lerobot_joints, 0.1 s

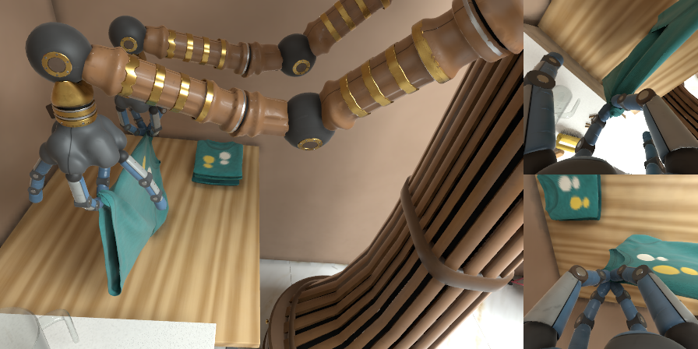R joints -2 36 -23 68 4 -104 -31, 767 -103 274, 2 -17 -99, 61 78 -13, 4, tips 0 -13 176, 13 -2 175, -2 11 175, -14 2 176. L joints -32 36 49 89 -29 -112 75, 721 250 342, 0 0 -100, 13 -99 -1, 3, tips 0 15 175, 116 0 177, 0 -7 172, -116 0 177. Torso joints 673. Camera 415 692 827, 1 -77 -63, -99 -10 12
{"right_j1.pos": -2.0, "right_j2.pos": 36.2, "right_j3.pos": -23.4, "right_j4.pos": 68.1, "right_j5.pos": 4.0, "right_j6.pos": -104.4, "right_j7.pos": -30.8, "right_grip.pos": 2, "right_thumb_x.pos": 0.0, "right_thumb_y.pos": -12.6, "right_thumb_z.pos": 175.9, "right_index_x.pos": 12.8, "right_index_y.pos": -2.4, "right_index_z.pos": 175.0, "right_middle_x.pos": -1.8, "right_middle_y.pos": 11.4, "right_middle_z.pos": 174.8, "right_ring_x.pos": -13.7, "right_ring_y.pos": 1.7, "right_ring_z.pos": 175.7, "left_j1.pos": -31.8, "left_j2.pos": 36.4, "left_j3.pos": 48.8, "left_j4.pos": 88.9, "left_j5.pos": -29.1, "left_j6.pos": -111.9, "left_j7.pos": 75.0, "left_grip.pos": 1, "left_thumb_x.pos": 0.0, "left_thumb_y.pos": 15.4, "left_thumb_z.pos": 174.6, "left_index_x.pos": 115.5, "left_index_y.pos": 0.1, "left_index_z.pos": 177.1, "left_middle_x.pos": 0.1, "left_middle_y.pos": -7.0, "left_middle_z.pos": 172.3, "left_ring_x.pos": -115.6, "left_ring_y.pos": 0.1, "left_ring_z.pos": 177.1, "t1.pos": 672.9}

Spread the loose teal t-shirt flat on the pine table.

{"right_j1.pos": -1.9, "right_j2.pos": 36.2, "right_j3.pos": -23.7, "right_j4.pos": 67.6, "right_j5.pos": 4.2, "right_j6.pos": -103.7, "right_j7.pos": -30.6, "right_grip.pos": 0, "right_thumb_x.pos": 0.0, "right_thumb_y.pos": -5.7, "right_thumb_z.pos": 171.9, "right_index_x.pos": 3.1, "right_index_y.pos": -0.4, "right_index_z.pos": 169.6, "right_middle_x.pos": -0.2, "right_middle_y.pos": 3.0, "right_middle_z.pos": 169.8, "right_ring_x.pos": -1.6, "right_ring_y.pos": -0.3, "right_ring_z.pos": 168.7, "left_j1.pos": -31.7, "left_j2.pos": 36.1, "left_j3.pos": 48.7, "left_j4.pos": 88.5, "left_j5.pos": -28.7, "left_j6.pos": -111.5, "left_j7.pos": 75.4, "left_grip.pos": 0, "left_thumb_x.pos": 0.0, "left_thumb_y.pos": 12.1, "left_thumb_z.pos": 173.1, "left_index_x.pos": 115.1, "left_index_y.pos": 0.1, "left_index_z.pos": 177.2, "left_middle_x.pos": 0.0, "left_middle_y.pos": -1.9, "left_middle_z.pos": 169.2, "left_ring_x.pos": -115.5, "left_ring_y.pos": 0.1, "left_ring_z.pos": 177.2, "t1.pos": 698.7}
